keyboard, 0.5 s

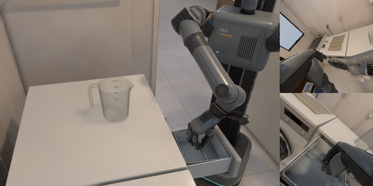R 222 690 660, 0 100 1, -96 0 -27, 4, tips 17 33 123, 24 54 124, 6 53 124, -13 51 122. L 422 212 700, 0 100 0, 53 0 85, 96, tips 17 13 122, 29 -106 123, 6 -107 125, -18 -107 121. Camera 760, 0 57 82, 100 -1 0

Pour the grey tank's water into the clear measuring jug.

R> r60 x4 thumb 0 1 0
